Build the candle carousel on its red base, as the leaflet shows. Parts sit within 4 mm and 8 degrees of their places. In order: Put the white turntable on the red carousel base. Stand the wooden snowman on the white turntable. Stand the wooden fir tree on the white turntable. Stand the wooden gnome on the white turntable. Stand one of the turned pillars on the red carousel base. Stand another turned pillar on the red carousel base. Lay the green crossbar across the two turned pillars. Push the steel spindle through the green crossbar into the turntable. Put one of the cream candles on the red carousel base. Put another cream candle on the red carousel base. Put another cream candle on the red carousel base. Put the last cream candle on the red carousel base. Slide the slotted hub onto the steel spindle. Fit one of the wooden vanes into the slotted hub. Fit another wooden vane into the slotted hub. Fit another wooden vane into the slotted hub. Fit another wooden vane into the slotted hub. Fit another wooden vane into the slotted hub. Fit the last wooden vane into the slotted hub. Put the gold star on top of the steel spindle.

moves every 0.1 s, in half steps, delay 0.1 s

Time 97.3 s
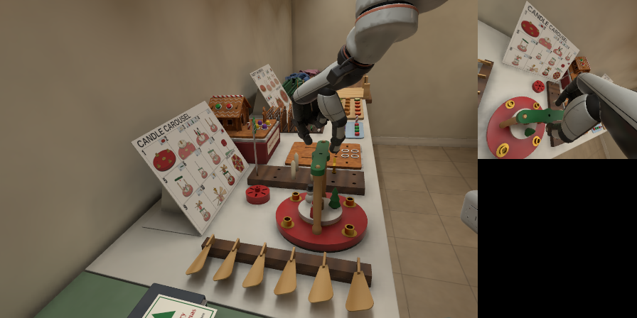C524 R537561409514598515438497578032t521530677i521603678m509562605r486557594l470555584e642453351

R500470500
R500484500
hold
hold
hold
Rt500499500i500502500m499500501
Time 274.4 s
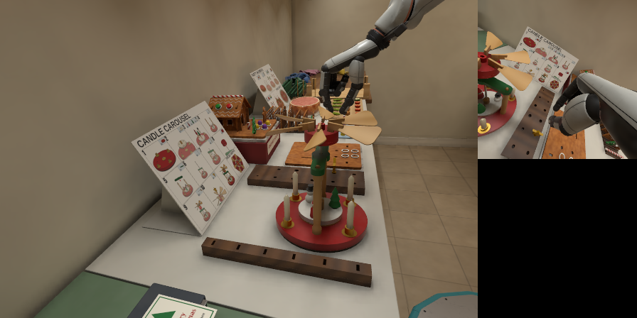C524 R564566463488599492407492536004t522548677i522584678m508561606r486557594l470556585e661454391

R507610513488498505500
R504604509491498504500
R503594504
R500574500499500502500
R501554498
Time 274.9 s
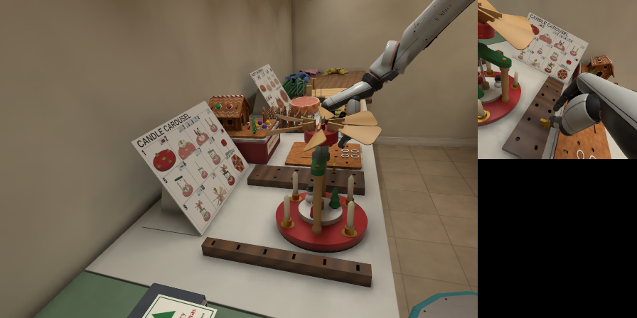C524 R565591465486598484407493535004t522548677i522584678m508561606r486557594l470556585e651459406

R501536498
R502520496
R500510496
R499504497
hold
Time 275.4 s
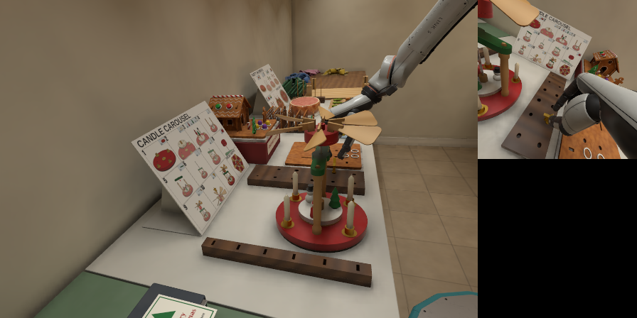C524 R565599465486598484407493535004t522548677i522584678m508561606r486557594l470556585e647462412

hold
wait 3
R500500496
hold
R501498498
hold
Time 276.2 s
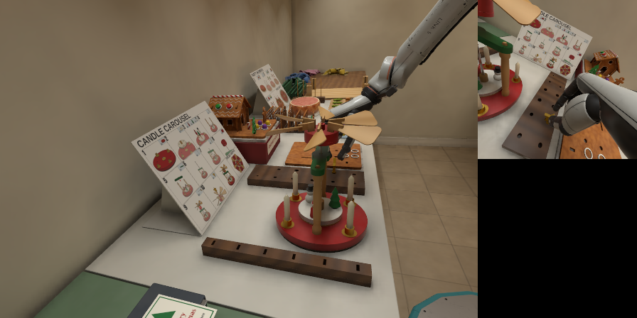C524 R565599464486598484407492535004t522548677i522584678m508561606r486557594l470556585e647462412

hold
R503508499t500498500i500503500
R503520499500502500500
R503528499
R502528501
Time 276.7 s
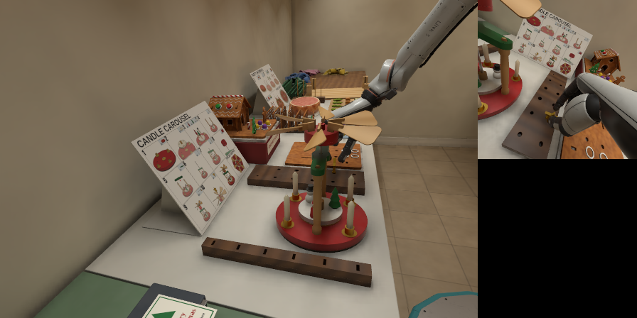C524 R565603464486598484407493536006t521546677i523586678m508562606r486557594l470556585e645464414

R502524501
R502516501
R501508498
hold
hold
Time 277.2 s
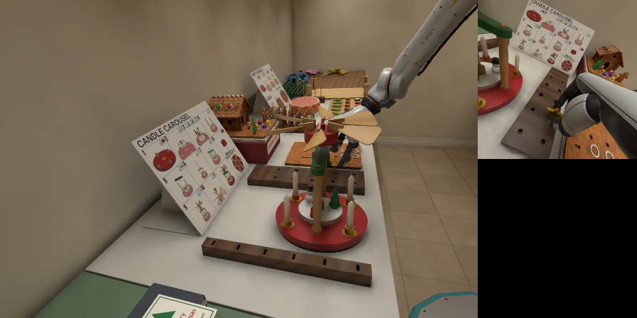C524 R565607465486598484407493536007t521546677i523586678m508562606r486557594l470556585e644466417

Rt500503500i500497500
Rt500505500i500494500
Rt500505500
Rt500505500i501494500
Rt500504500i501494500
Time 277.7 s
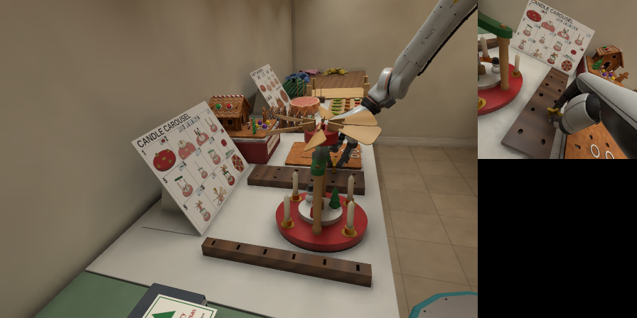C524 R565607465486598484407493536000t522552677i523580679m508562606r486557594l470556585e644466416

Rt500504500i501494500
Rt500502499i500497498
Rt500505498i501494497m500500497r500500498l500500498
Rt501510497i502491496m501499495r500500496l501500496
Rt501510497i502490497r500500496
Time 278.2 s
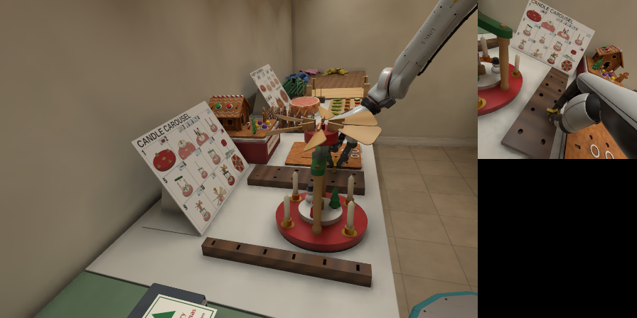C524 R565607465486598484407493536000t521553676i523578678m509561603r486557592l470556583e644466416

R501496498m500500495r500500496l501501496
R501488498i501490497m500500495r500500496l501501496
R501478498r500500496
R501468498m500500496r500501496l500501497
R501460498m500500496r500501496l500501497
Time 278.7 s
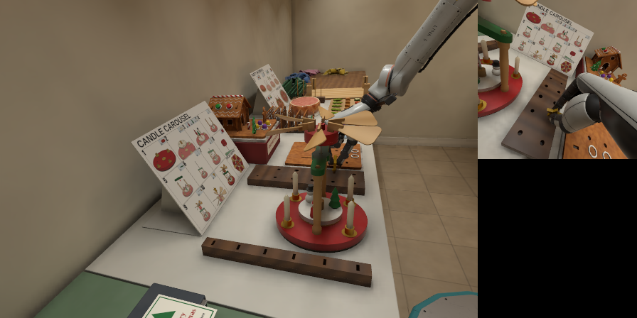C524 R565603465486598484407492536000t521553676i523577678m509561596r486557585l470557577e645464414

R501444498
R501430498m500501496r499501496l500501497
R500414496
R497402492
R495394488m500502498r500502499l500501499
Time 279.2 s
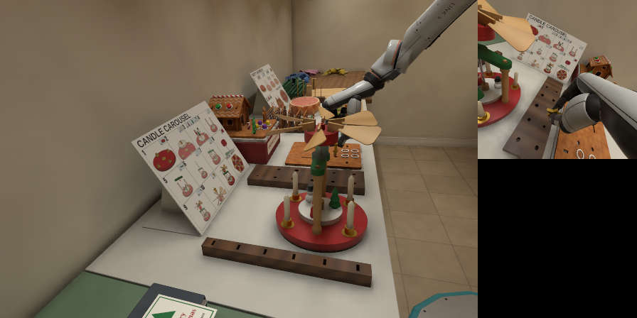C524 R565582464485598485407492536000t521553676i523577678m509562591r486558581l469559573e654457402

R494392486498498499500
R492388480
R489392477m500500499r499502499
R487394469
R481400462
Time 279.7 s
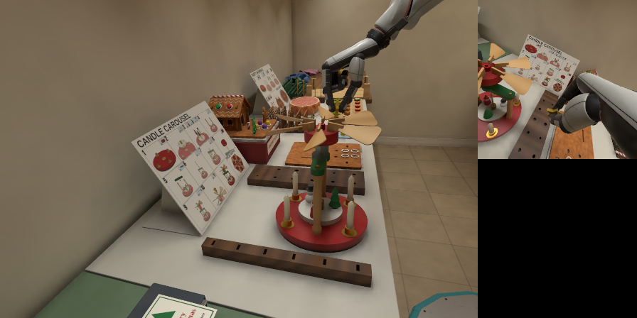C524 R562553458485598485407492536000t521553676i523577678m509564589r485561580l469560573e664453387

R477410453
R473424446
R470442443
R469458437
R463474430497500501500
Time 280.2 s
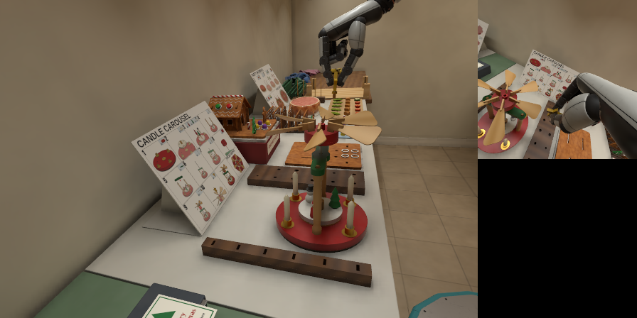C524 R555534444486598485407492536000t521553676i523577678m509564589r485561579l469560573e671453378

R459484421
R458496414
R454500408
R456504413
R461508425
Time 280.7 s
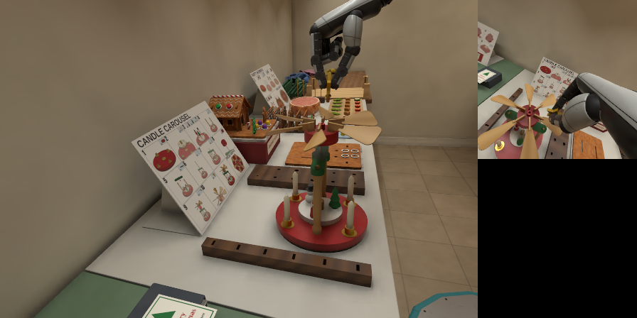C524 R543533420486598484407492536000t521553676i523577678m509564589r485561579l469560573e675453377

R471514441t502510497i501491497
R479518456
R487518471
R494516486
R497512496
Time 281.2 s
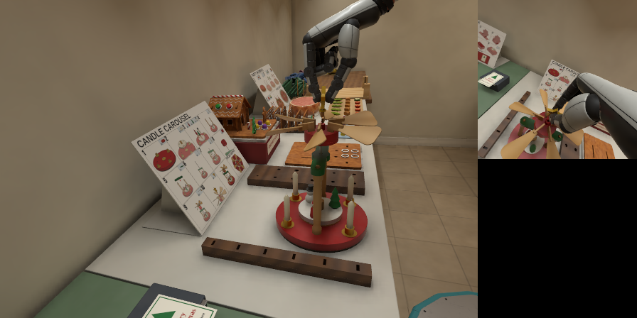C524 R538537409485598484407492536000t522553676i523577678m509564589r485561579l469560573e674453378

R500508500
R502504501
R502502501
hold
hold
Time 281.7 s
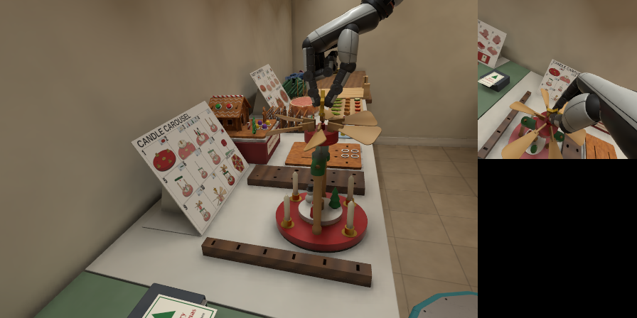C524 R538539409485597484407492536000t522553676i523577678m509564589r485561579l469560573e674453378

hold
hold
hold
R504500502
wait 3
R501498503500502500500
R501500503500506500500
R501500503501508498500
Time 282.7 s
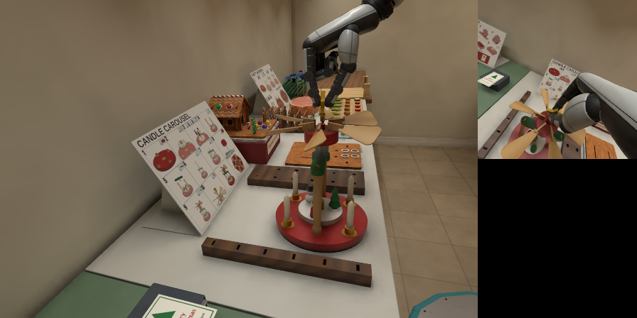C524 R538539410485597484408492537000t522553676i523577678m509564589r485561579l469560573e674453378

R502502501501508498500
R502502501
R502504501500502500500
R502504501
R502506501
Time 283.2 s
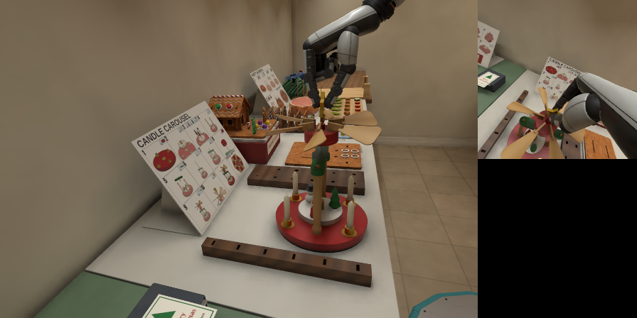C524 R538540410485598485409492542000t522553676i523577678m509564589r485561579l469560573e674453378

R502506501
R500506500
R500506500
hold
R503506499
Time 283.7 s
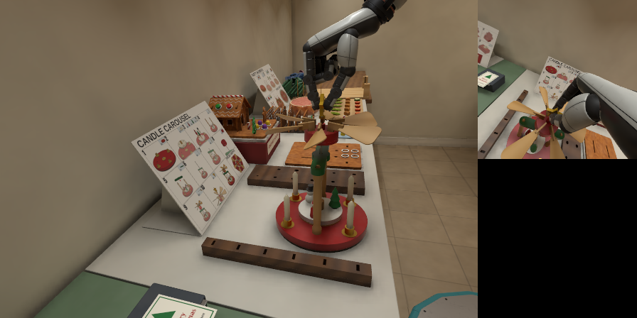C524 R538541410484598485409492542000t522553676i523577678m509564589r485561579l469560573e674453378

hold
hold
hold
hold
R502500501
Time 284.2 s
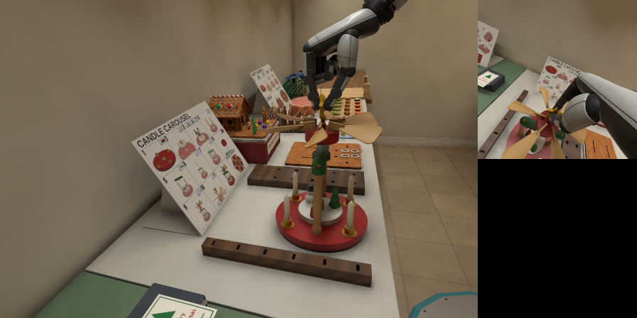C524 R538541410484598485409492542000t522553676i523577678m509564589r485561579l469560573e674453378

R502494501
R502490501
R502490501
R502492501
hold
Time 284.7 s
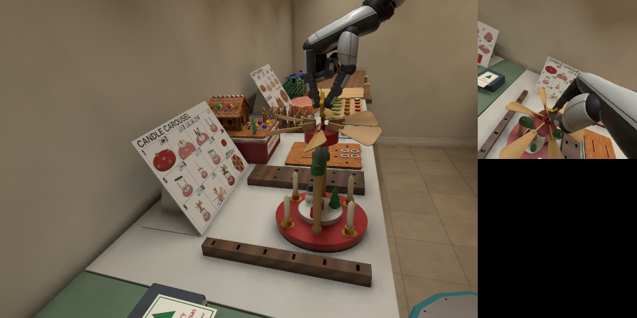C524 R538540410485598485409492542000t522553676i523578678m509564589r485561579l469560573e674453378

R501498498
hold
hold
hold
hold
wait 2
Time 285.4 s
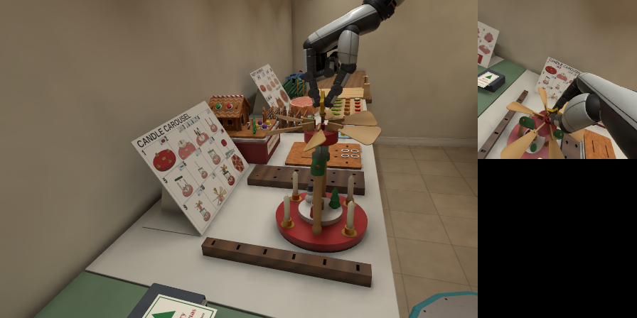C524 R538539410485598485409492542000t522553676i523578678m509564589r485561579l469560573e674453378

hold
R500500500499500502500
R500500500497500505500
R500500500496498504500
R500500500496498504500
R500502500496500503500
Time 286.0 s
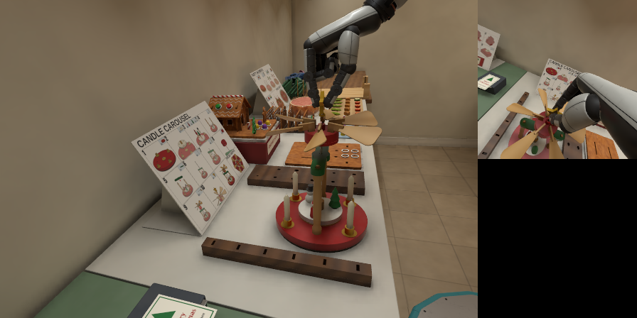C524 R538540410482597482409491541000t522553676i523578678m509564589r485561579l469560573e674453378

R502502501
R502504501499500502500
R502508501
R500508500
R500506500
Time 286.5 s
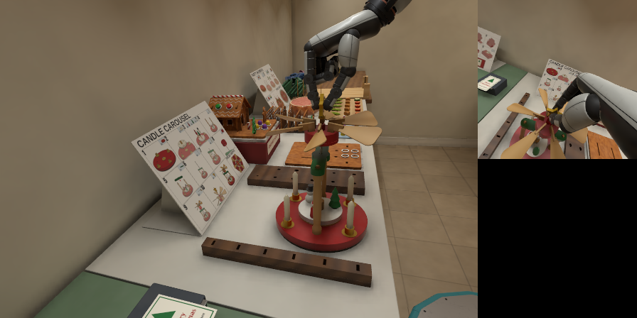C524 R537541410481596481409490541000t522553676i523578678m509564589r485561579l469560573e674453378

hold
R503506499
hold
hold
hold
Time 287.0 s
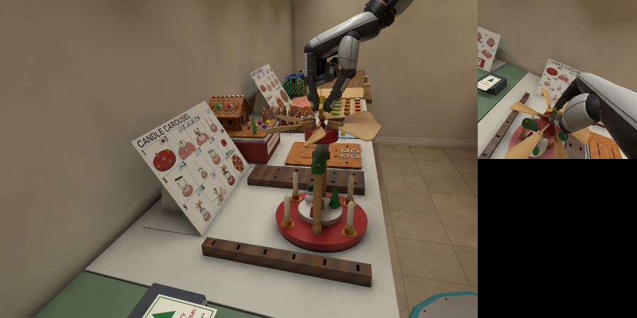C524 R538542410481596481409490541000t522553676i523578678m509564589r485561579l469560573e674453378

hold
R500496500
R500490500
R501488498
R503488499
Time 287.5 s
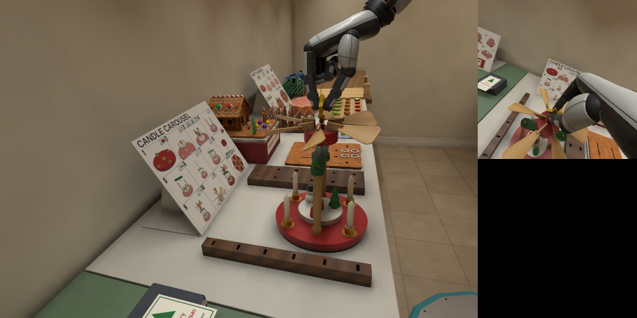C524 R537540410481596481409490541000t522553676i523578678m509564589r485561579l469560573e675453378

R502492501
hold
hold
hold
hold
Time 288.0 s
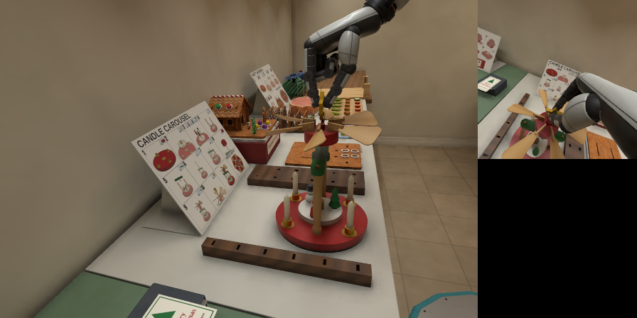C524 R538539410481596481409490541000t522553676i523578678m509564589r485561579l469560573e675453378

hold
hold
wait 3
R502498501497500501500
R502500501492500503500
R501502503487500503500
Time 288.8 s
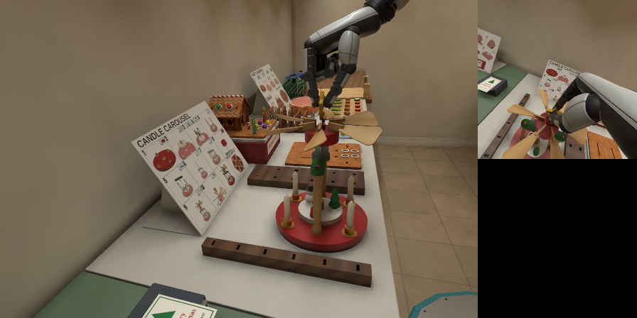C524 R538539410480596479409490541000t522553676i523578678m509564589r485561579l469560573e675453378

R500502504484498505500
R502500505486498506500
R503502504488500505500
R502502501492500503500
R500502500495500502500
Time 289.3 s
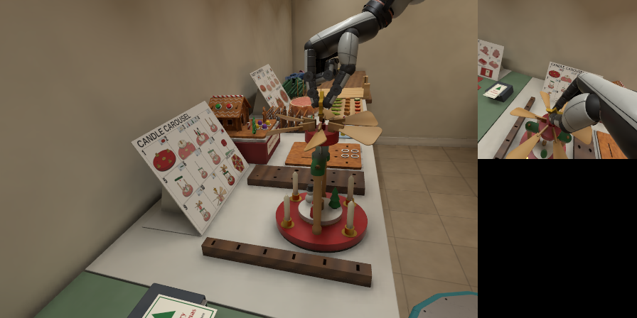C524 R538540410477592467409492542000t522553676i523578678m509564589r485561579l469560573e672453378

R500502500
R502506501
R502506501
R502506501
R502504501
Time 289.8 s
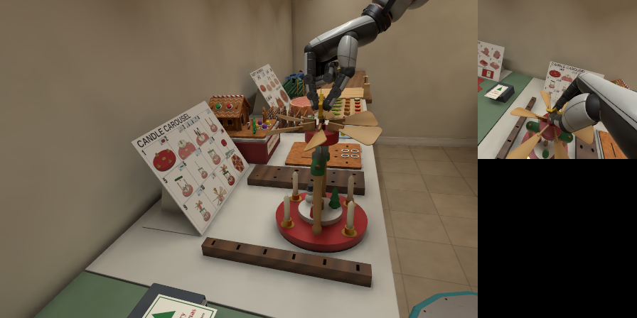C524 R537541410476591466409492542000t522553676i523578678m509564589r485561579l469560573e672453379

R503504499t500509497
R501504498
hold
hold
hold
R503500499
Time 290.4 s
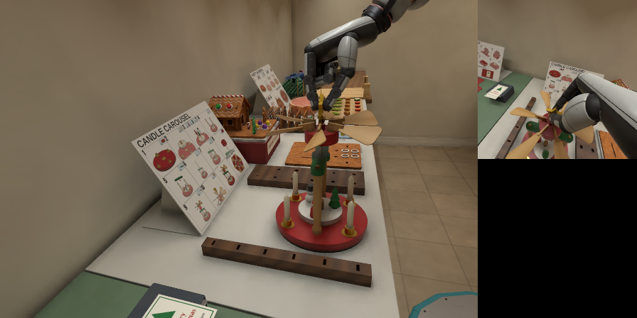C524 R537542410476591466410492542000t522553676i523577678m509564589r485561579l469560573e672453379

R503496499
R502492501
R502490501
hold
hold
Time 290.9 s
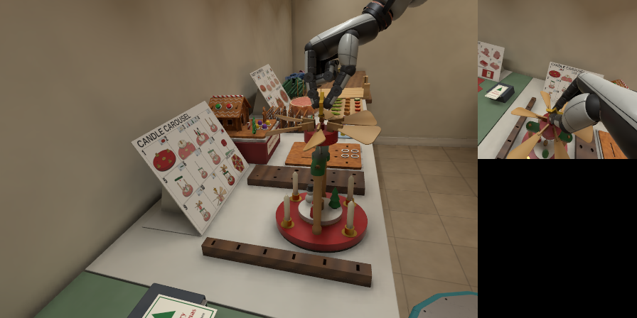C524 R538540410477591466410492542000t522553676i523577678m509564589r485561579l469560573e672453378

hold
hold
hold
hold
hold
hold
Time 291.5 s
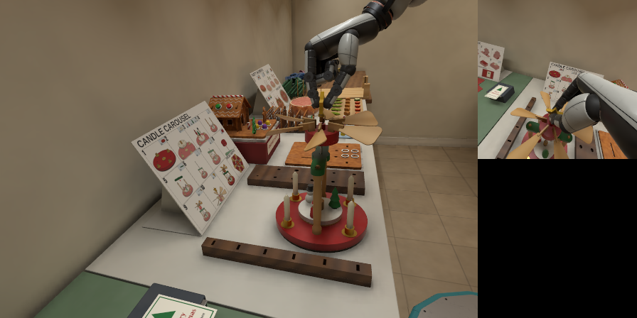C524 R538540410477591466409492542000t522553676i523577678m509564589r485561579l469560573e672453378

R503500499
R504500500500502500500
R504500500
R503502499
R503506499
R501506498
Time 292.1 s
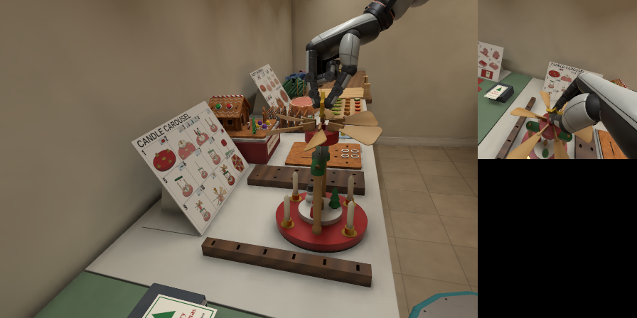C524 R538541410476591467410492543000t522553676i523577678m509564589r485561579l469560573e673453378

R500506500
R502506501
R502504501
R502502501
hold
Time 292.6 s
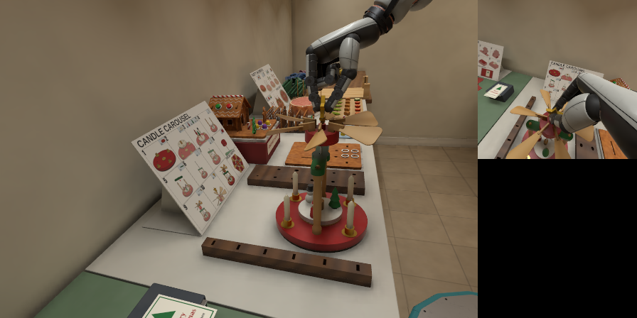C524 R538542410476591467410492543000t522553676i523577678m509564589r485561579l469560573e672453378

hold
hold
R500502500
R498506499
R498510499498500499500
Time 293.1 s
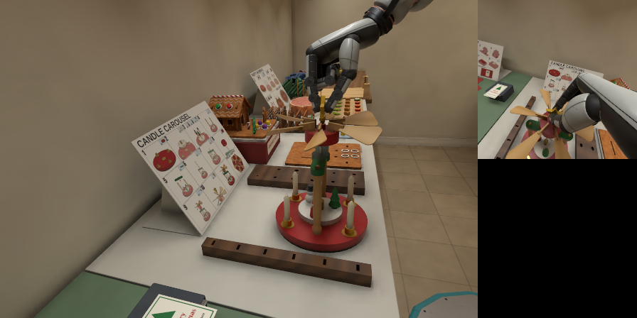C524 R538543410476591467410492543000t522553676i523577678m509564589r485561579l469560573e672453379

R500508500t500507498i501493498
Rt500502499i500498499
R502500501t500499500i500501500
Rt500499500i500501500
Rt500498500i500502500
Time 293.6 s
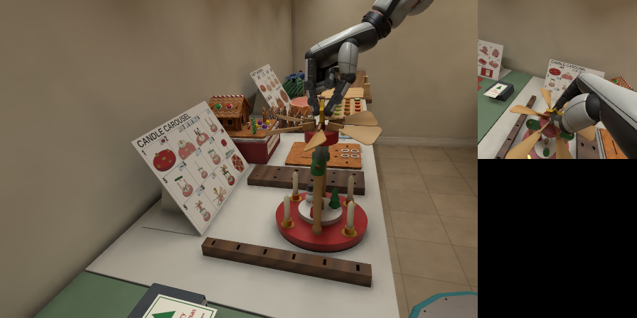C524 R538545410477591466410493543000t521552676i523579679m509564589r485561579l469560573e671453379

Rt500498500i499502500
Rt500495500i499507500m500499502r500499502l500499502
Rm500500503l500500504
Rt500498500m500498510r500497508l500498505
Rm500499506r500498506l501497508
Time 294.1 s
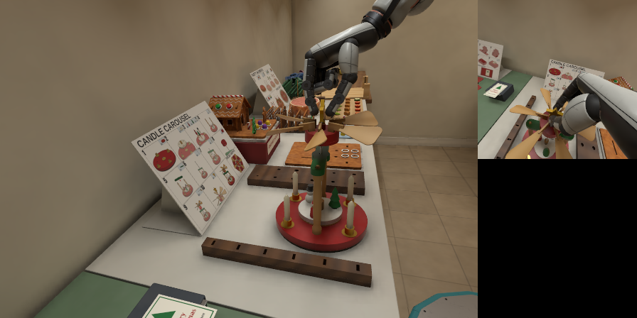C524 R538545410477591466410493543006t521547676i522585678m509564592r485560582l468559575e671453379

R500498500m500499509r500499504
R500486500m499500508r500500503l501499503
R502472501r500500503l501500502
R504460502l501500502
R505456503m500500501r500500503
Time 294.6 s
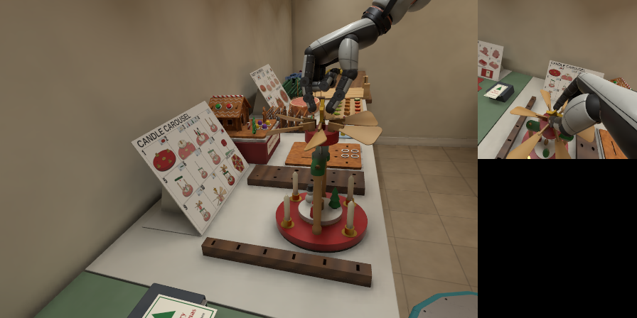C524 R538541410477591466410493543006t521547676i522586679m509562605r486558590l469556583e673453378

R509462513r500500503l501499502
R517474524t500497500i500502499
R524484537t500492500i499508499r500499502
R530492546t500486500i499513500
R531500549t500483500i499517500
